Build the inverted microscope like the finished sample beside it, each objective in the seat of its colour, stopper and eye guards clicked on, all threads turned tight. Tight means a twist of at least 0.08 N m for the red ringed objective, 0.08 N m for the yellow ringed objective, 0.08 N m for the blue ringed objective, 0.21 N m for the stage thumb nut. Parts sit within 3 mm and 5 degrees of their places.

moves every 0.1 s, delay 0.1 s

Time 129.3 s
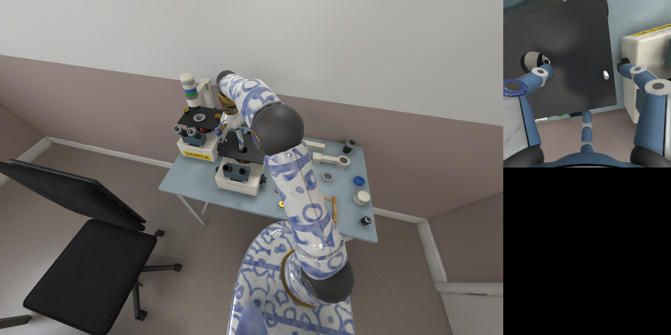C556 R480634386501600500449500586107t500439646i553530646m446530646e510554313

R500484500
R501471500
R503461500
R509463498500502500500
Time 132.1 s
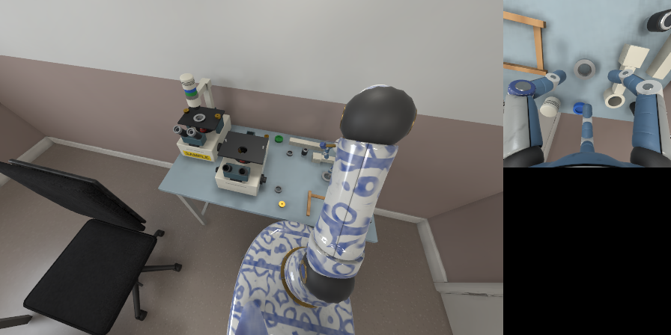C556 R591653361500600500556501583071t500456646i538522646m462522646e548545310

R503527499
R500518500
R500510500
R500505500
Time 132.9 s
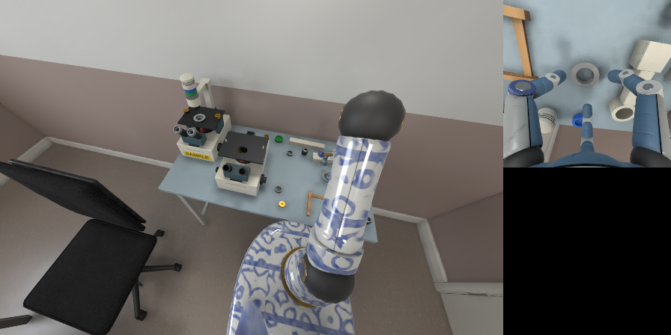C556 R592663361500600500556500583071t500456646i538522646m462522646e550548314

hold
R499506498
R498514497
R498518498500501500500
R499519499t500502500i498499500m501499500
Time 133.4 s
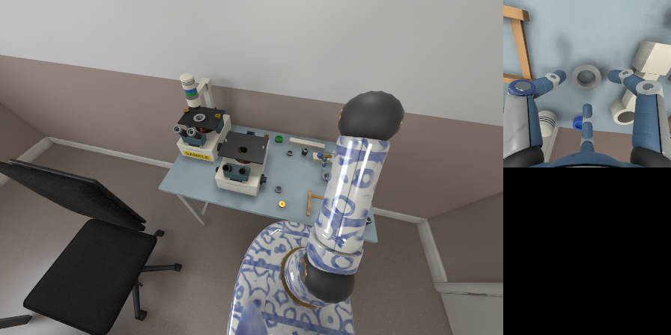C556 R592666361500600500556500583071t500456646i538522646m462522646e550549315

R500515499t500506499i492496499m507495499
R500509499t500501500i499499500m501499500
R500504500
Rt500498501
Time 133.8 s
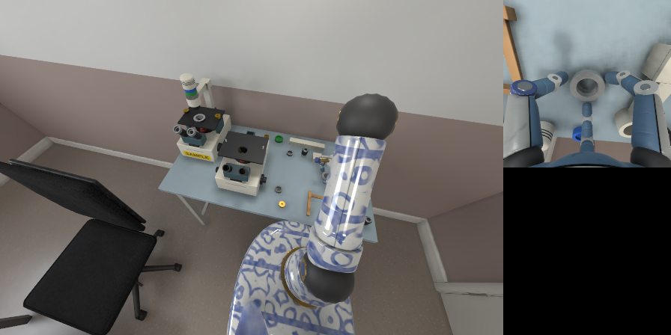C556 R592672360500600500557500582064t500459646i534520646m465520646e552552318

hold
Rt500503500i498499500m502499500
Rt500505500i496498500m504498500
Rt500505500
Rt500505500i496498500m504498500
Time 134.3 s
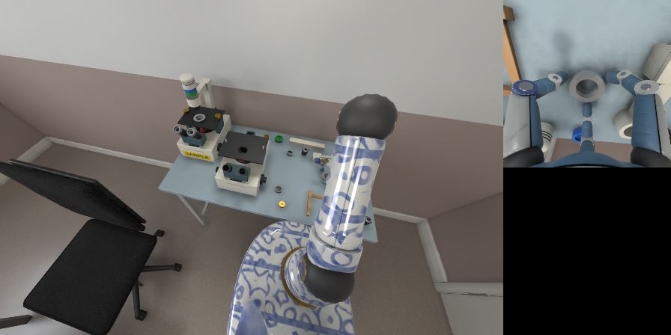C556 R592672360500600500557500582063t500460647i535520646m465520646e552552318

Rt500505500i496498500m504498500
Rt500505500i496498500m504498500
Rt500505500i496498500m504498500
Rt500505500i496498500m504498500
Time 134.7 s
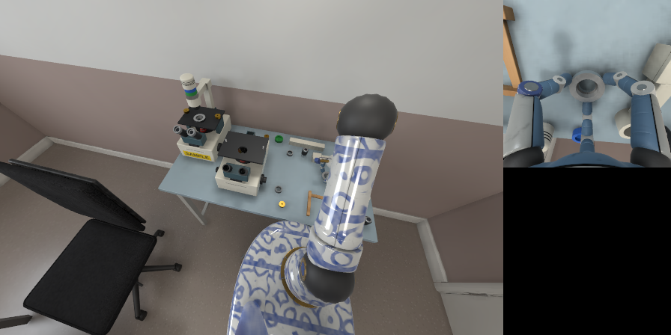C556 R592672360500600500557500582052t500467647i530517646m470518646e552552318

Rt500505499i495497499m505497499
Rt500514495i482489493m517489493
Rt500523489i471483485m528483485
Rt500526488i469481482m531481483
Ri470481483
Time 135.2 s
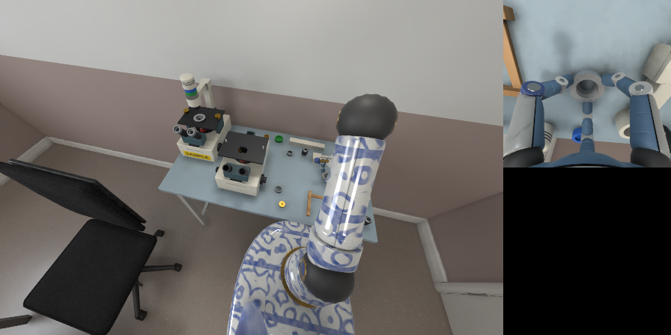C556 R592672360500600500557500582046t500470646i527517646m473517646e552552318

hold
hold
R499492500m529481484
R498484500500499500500
R494474500500498499500
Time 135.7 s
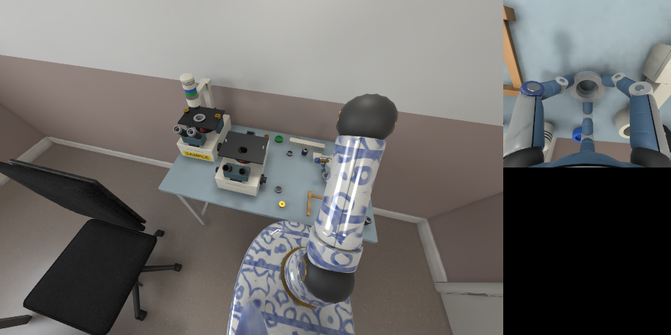C556 R591670360500600500556500583046t500470646i527517646m473517646e551551317

R487467501500496499500
R475466502501493500500
R465470503501490500500
R458474504500488499500
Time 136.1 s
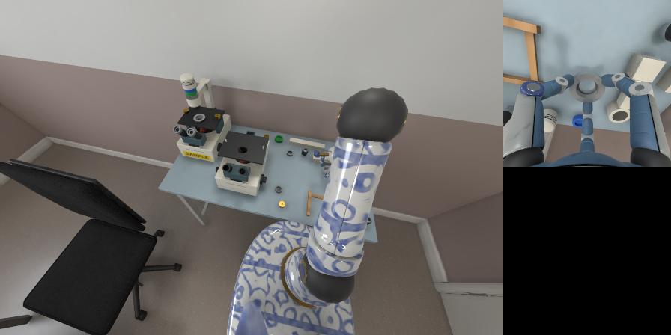C556 R583657361501600501549498587046t500470646i527517646m473517646e544542307

R454476504500486499500
R453477504501486499500
R452477503501486499500
R452477504501486499500
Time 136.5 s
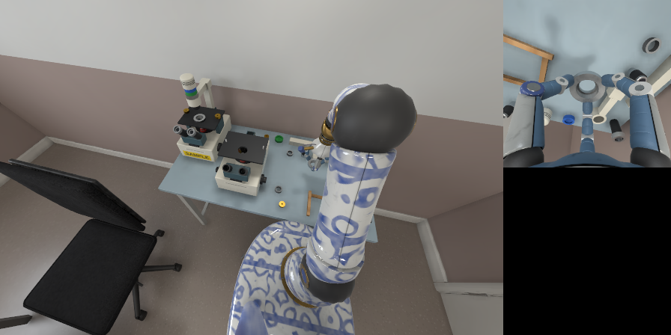C556 R566647363502600503533497594046t500470646i527517646m473517646e538538300

R453477504501486499500
R453477504500486499500
R453478504500486499500i471480484
R453478504501486499500
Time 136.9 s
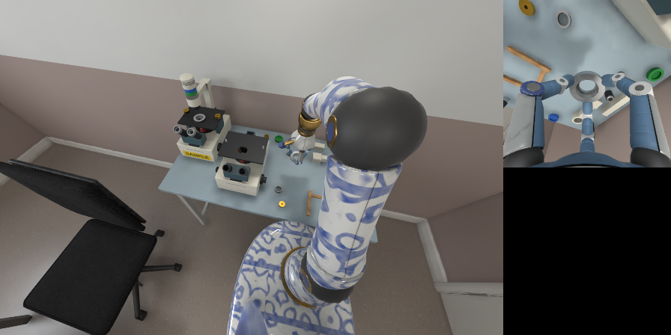C556 R545637365504600505511495599046t500470646i527517646m473517646e533534292

R453477504501486499500e488499491
R453477503500486499500
R453478504500486499500
R453477504500487498500
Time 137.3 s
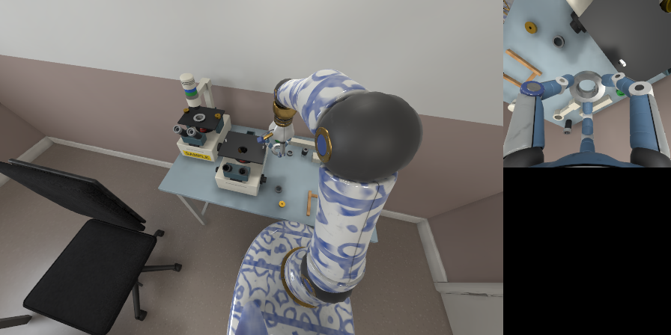C556 R521625367505600507487494599046t500470646i527517646m473517646e527533288

R453477504501487498500
R453478504501486499500
R456482503500487499500
R464493503500489499500
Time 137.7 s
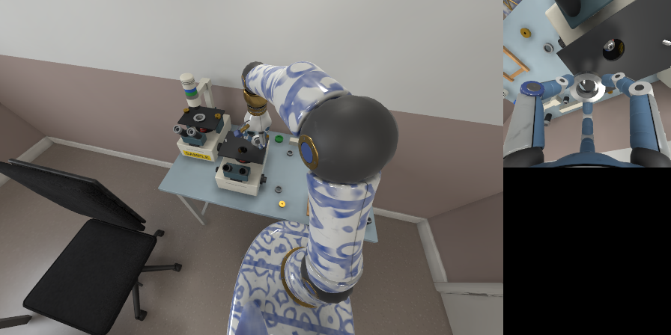C556 R503616369507599509469494595046t500470646i527517646m473517646e523534288

R472504502501491499500
R484513502501495500500
R492518501500498500500
R497515500
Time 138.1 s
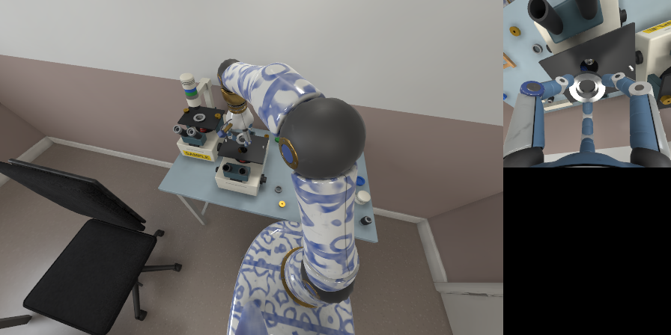C556 R490617370507599510457494590046t500470646i527517646m473517646e518537291

R500509500
R501505500
R501503500
hold
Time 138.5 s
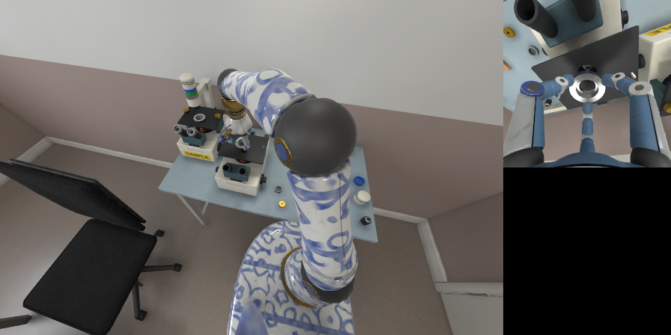C556 R489622370507599510457494590046t500470646i527517646m473517646e517537292

R500500500i471479484m528480484
R500500500
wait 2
R500505500500500501500
R500510500
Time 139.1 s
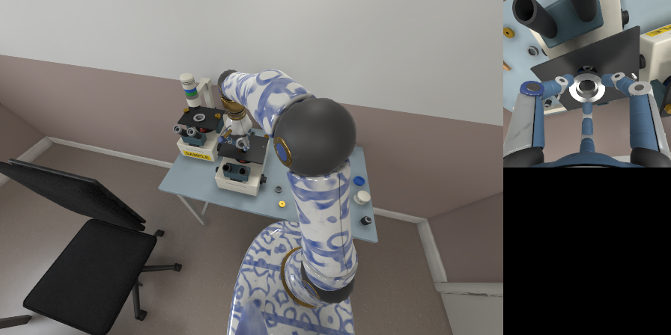C556 R490623370507599510457494590046t500470646i527516646m473516646e517538292

R500511501499500501500
R500510501
R500508500499500501500
R500506499
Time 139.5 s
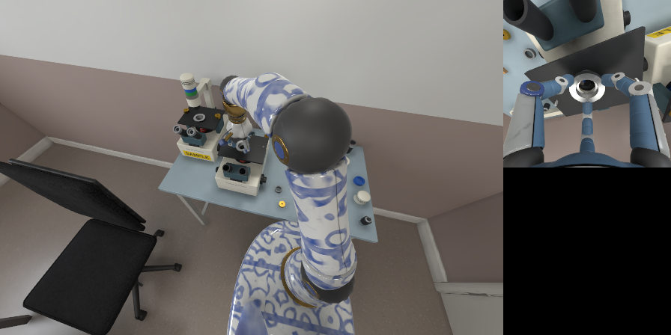C556 R489628370506599509457494590046t500470646i527516646m473516646e516539294

R500504499
R499502498
R499501498499500501500
R499500499497500502500
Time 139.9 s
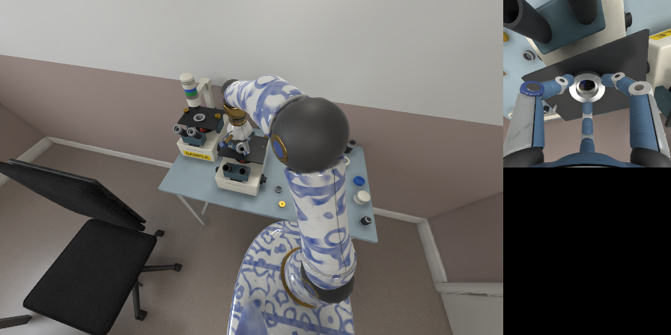C556 R489629370505600508457495590046t500470646i527516646m473516646e516539294

R500501500495500503500
R501501501494500504500
R502501501495500504500
R501501501496499503500
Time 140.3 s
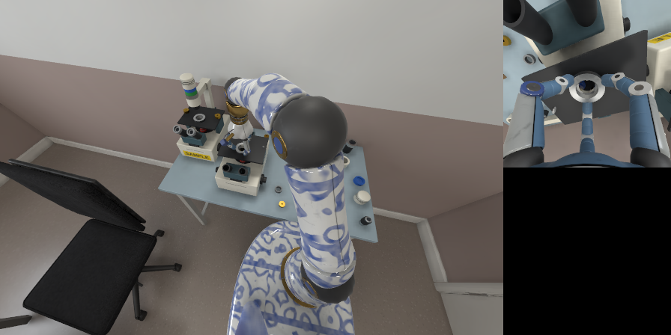C556 R489630370500600501457499590046t500470646i527516646m473516646e517540298

hold
hold
hold
Rt500519492i478484489m522484489
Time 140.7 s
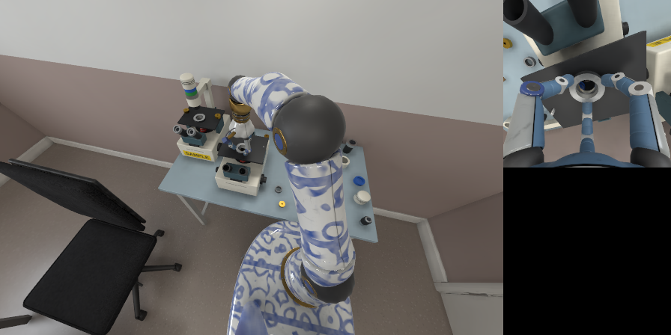C556 R489630370498600499456501590046t500470646i527516646m473516646e518541299

Rt500507498i492494498m508494498
Rt500499500i501500500m500501500
Rt500499500i501501500m499501500
Rt500499500i501501500m499501500
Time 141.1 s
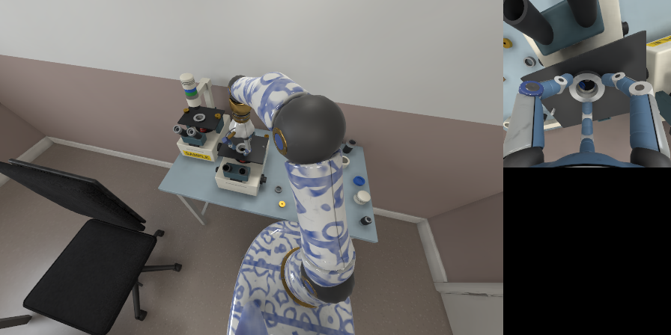C556 R489630370498600499456500590051t500467646i529517646m471517646e518541299

Rt500498500i501501500m499501500
Rt500494500i504502500m495502500
Rt500492500i507503500m492504500
Rm491505500
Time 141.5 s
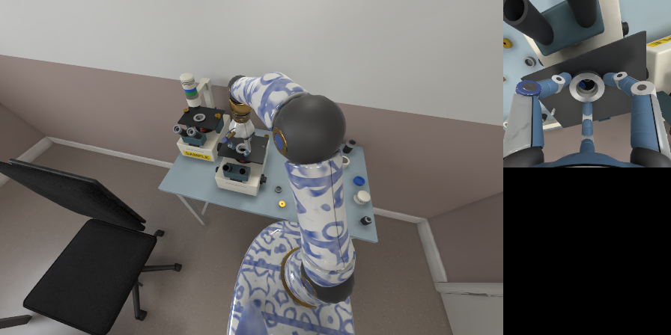C556 R489630370498600499456500590057t500463647i531519647m468519646e518541299

Rm492504500
Rm494503500
hold
Rm498501501
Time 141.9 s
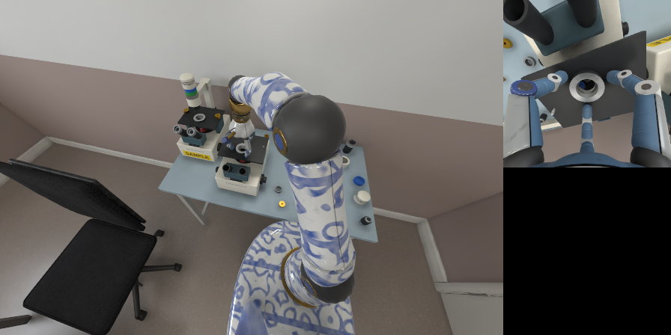C556 R489630370498600499456500590070t500459646i536521646m460523646e518541299

hold
Rm500500501
R501499500m501499501
R501493500
R502486501m502499500
R507479503500499501500m503498499
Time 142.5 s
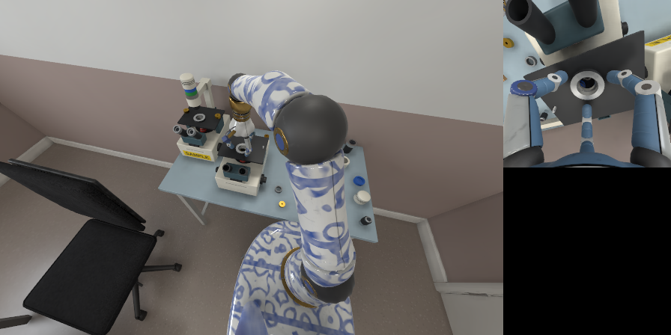C556 R490627370498600499456500590070t500459646i536521646m461522647e518540298

R516476506500497501500
R528485511501493501500m502499500
R538498514501491501500t500503500i498499500m502499500
R546507517501490501500t500505500i496497500m504498500
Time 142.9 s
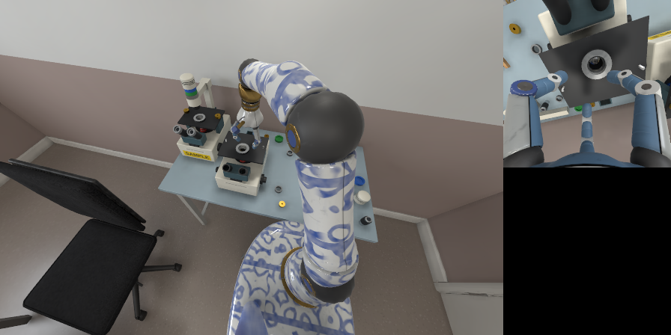C556 R499621374497600499450499586068t500459646i536521646m463521647e522539298

R549511519502489500500t500505500m504498500
R550512519502488500500t500504500i496497500m504498500e512504512
R550511518502489501500
R550512519502489501500t500511497i486493496m514492496
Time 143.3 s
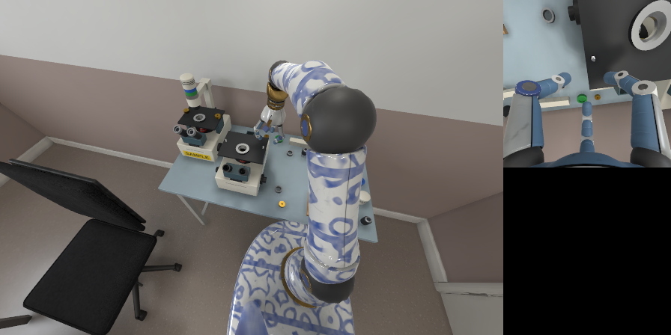C556 R520625382496600501436497577057t500464647i532518647m467519647e528540302

R550512519502489501500t500502500i498499500m502499500
R550512519502489501500t500497501i502501501
R550512518502488501500
R549512518502488501500
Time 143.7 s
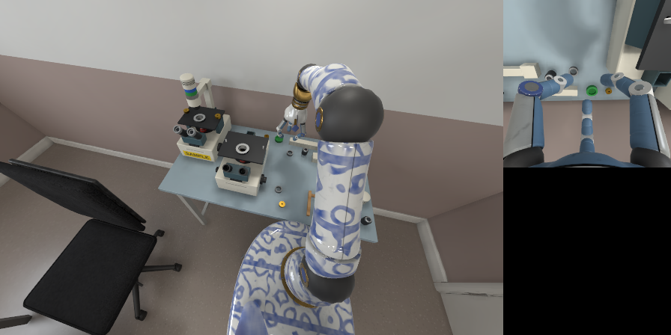C556 R543631390493600502424493564050t500466646i528516646m471517646e537544310

R549512519502489500500
R550512519502489500500i501501500
R550512519502489501500
R550512519502489501500
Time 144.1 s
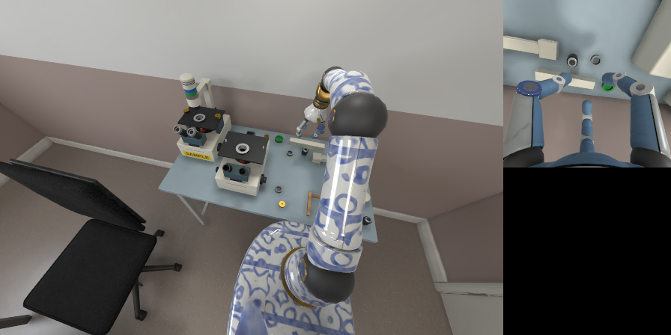C556 R565636398491600502414491550054t500465647i530517647m470517646e548553319

R549512519502489501500
R546514518502489501500
R543518516502490500500
R533525512502493500500
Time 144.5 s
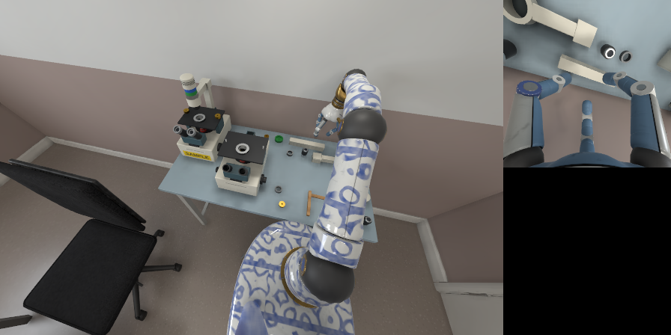C556 R586642406489599502407489534054t500465647i530518647m470517646e562568328

R522532509502495500500
R512533505
R504529502
R501520501
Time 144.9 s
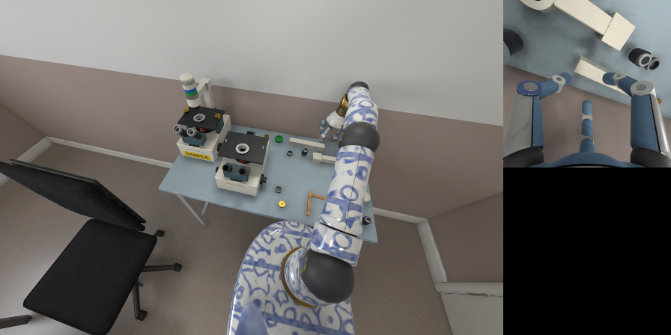C556 R595657409488599503405488528054t500465647i530518647m470517646e569583333

R500511500
R500505500
R500502500
R500501500
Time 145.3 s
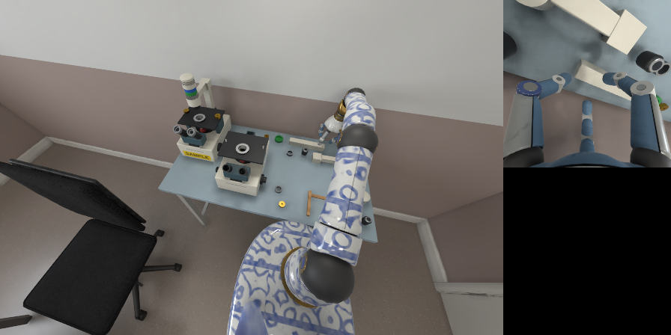C556 R595661409488599503405488528054t500465647i531518647m470517646e570584334

hold
R500500500
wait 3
R499507497
R499514495
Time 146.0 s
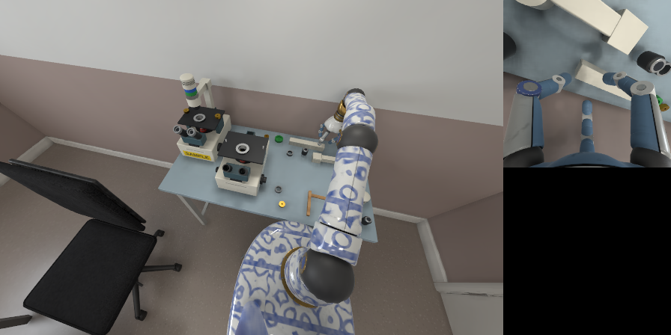C556 R595661409489599503405488528054t500465647i531518647m470517646e570584334

R500518495
R500520497t500503500i498499500m502499500
R500516499t500507498i491495498m508495498
R500510499t500502500i498499500m502499500
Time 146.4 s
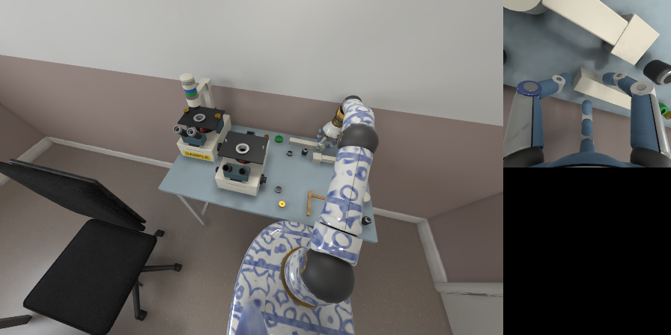C556 R594669407488599503405488528053t500465647i530518647m470517646e570584333

R500505499
hold
hold
Rt500503500i498499500m502499500
